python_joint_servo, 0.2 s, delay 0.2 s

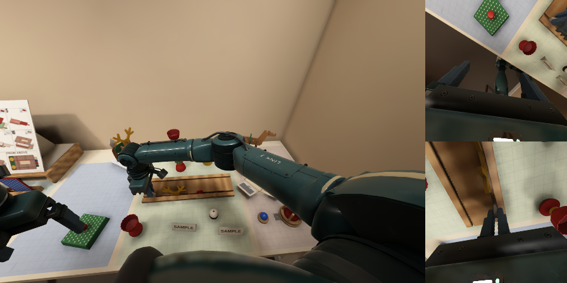R joints 73 -5 -91 57 76 -81 -8, 496 69 44, 0 0 -100, -94 33 0, 8. L joints 85 67 -78 130 -87 97 -116, 340 248 218, 0 0 -100, 0 -100 0, 110. Torso joints 422. Base. Head -24 39. Camera 108 -34 561, 71 -31 -63, -40 -92 0
right.servo_j([1.272, -0.081, -1.596, 0.987, 1.324, -1.410, -0.142])
right.gripper.move(0.008)
left.servo_j([1.490, 1.164, -1.368, 2.277, -1.511, 1.689, -2.028])
left.gripper.move(0.110)
torso.move(0.422)
base.move(0.000, 0.000, 0.000)
head.move(-0.411, 0.680)

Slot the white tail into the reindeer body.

right.servo_j([1.277, -0.079, -1.592, 0.993, 1.326, -1.416, -0.139])
right.gripper.move(0.000)
head.move(-0.410, 0.680)
